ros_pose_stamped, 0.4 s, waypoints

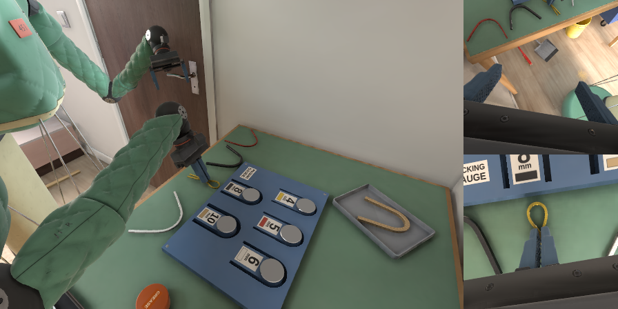R 529 -370 19, 28 -35 -89, -78 -63 0, 4. L 536 35 189, 4 -73 -68, -99 5 -12, 110. Camera 402 -900 500, 31 75 -59, 92 -39 -1
right_pose: {position: {x: 0.5289, y: -0.3699, z: 0.0191}, orientation: {x: 0.878, y: -0.418, z: 0.209, w: 0.100}}
right_gripper: {position: 0.0038}
left_pose: {position: {x: 0.5362, y: 0.0349, z: 0.1893}, orientation: {x: 0.614, y: -0.680, z: 0.312, w: 0.251}}
left_gripper: {position: 0.1100}

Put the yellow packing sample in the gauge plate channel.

right_pose: {position: {x: 0.5453, y: -0.3862, z: 0.0728}, orientation: {x: 0.877, y: -0.422, z: 0.208, w: 0.100}}
right_gripper: {position: 0.0022}
left_pose: {position: {x: 0.5362, y: 0.0349, z: 0.1894}, orientation: {x: 0.614, y: -0.680, z: 0.313, w: 0.251}}
